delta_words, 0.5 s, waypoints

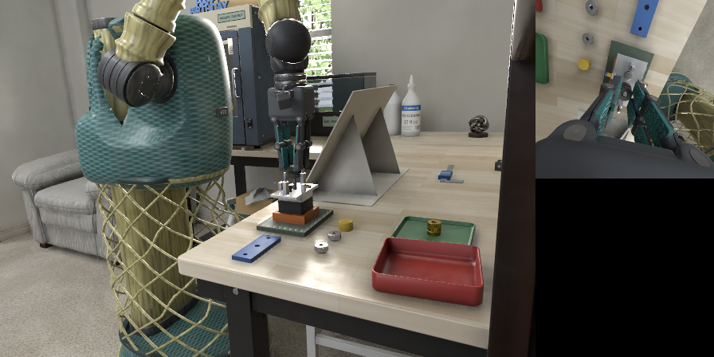R 45 157 816, 0 100 0, -86 0 51, 21. Camera 1054, -1 23 97, 100 6 0

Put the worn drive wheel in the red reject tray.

R right 52 up 55 near 81 tipaway 0 close 8
